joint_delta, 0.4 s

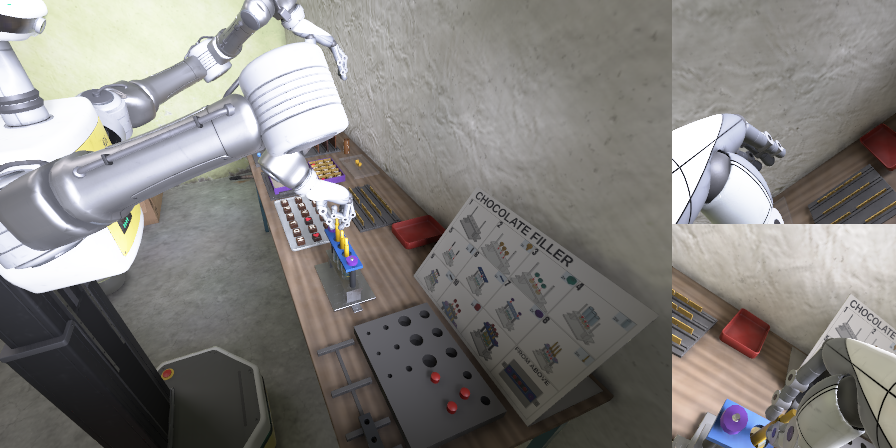R joints 106 40 -104 110 -120 69 -70, 579 -48 186, 4 -2 -100, 99 -13 4, 2, tips 17 40 134, 26 57 136, 6 60 135, -11 46 60. L joints 80 65 -42 113 73 -97 60, 656 251 472, 0 0 -100, -100 0 0, 104, tips 9 10 133, 25 -112 135, 6 -113 135, -11 -113 131. Torso joints 744. Base. Camera 371 -698 697, 24 76 -60, 94 -33 -4

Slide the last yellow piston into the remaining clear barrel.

R482488493498476501517498t497509497i499497498m500494497r500499501 B500500500
